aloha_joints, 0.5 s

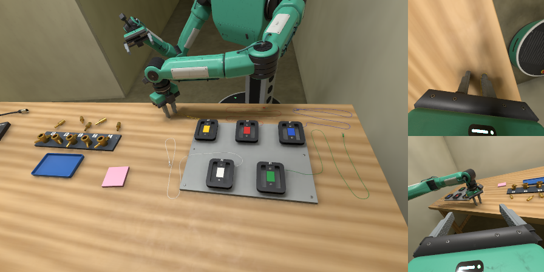R joints 25 25 9 114 -87 80 -27, 574 -228 186, 39 91 -16, 90 -41 -14, 110. L joints 85 20 -88 74 -95 89 144, 687 86 12, 0 1 -100, -100 0 0, 27. Torso joints 503. Camera 1005 722 586, -40 -55 -74, -71 70 -13
[1.487, 0.353, -1.541, 1.297, -1.658, 1.560, 2.509, 0.25, 0.440, 0.444, 0.159, 1.986, -1.520, 1.403, -0.470, 1.00, 0.503]

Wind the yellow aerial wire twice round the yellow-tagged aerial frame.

[1.483, 0.366, -1.538, 1.338, -1.658, 1.551, 2.543, 0.21, 0.441, 0.444, 0.158, 1.987, -1.520, 1.403, -0.469, 1.00, 0.503]
